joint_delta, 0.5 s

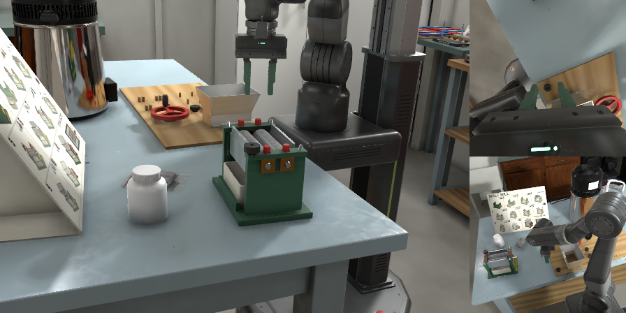R joints -43 10 110 0 59 -28, 334 169 962, 0 1 -100, 95 -32 0, 40. Torso joints 398. Base. Camera 823 1241 1256, -35 -86 -36, -93 37 3

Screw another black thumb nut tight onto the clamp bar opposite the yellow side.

R540523618494361271500 B500500500
